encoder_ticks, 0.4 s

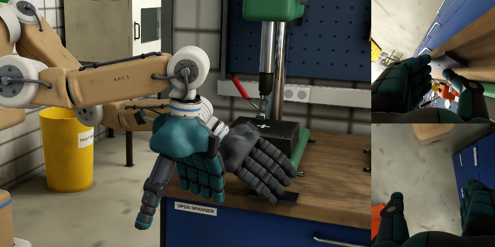R joints 73 9 33 17 -108 -62, 693 -151 102, -9 2 -100, 28 96 -1, 156, tips 0 -96 181, 43 93 184, 14 93 184, -14 93 184, -43 93 184. L joints 49 0 54 -20 -55 -33, 841 166 40, 76 17 -63, -45 84 -31, 28, tips 0 38 180, 43 -16 183, 14 -16 183, -14 -16 183, -43 -16 183. Torso joints 556. Camera 1000 -979 501, -32 91 -26, 94 33 2
2881,2153,2428,2241,824,1345,156,0,-96,181,43,93,184,14,93,184,-14,93,184,-43,93,184,2609,2047,2665,1818,1425,1670,28,0,38,180,43,-16,183,14,-16,183,-14,-16,183,-43,-16,183,556

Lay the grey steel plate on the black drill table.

2878,2153,2435,2241,820,1347,156,0,-96,181,43,93,184,14,93,184,-14,93,184,-43,93,184,2599,2059,2737,1856,1368,1623,13,0,17,174,43,-6,180,14,-6,180,-14,-6,180,-43,-6,180,556
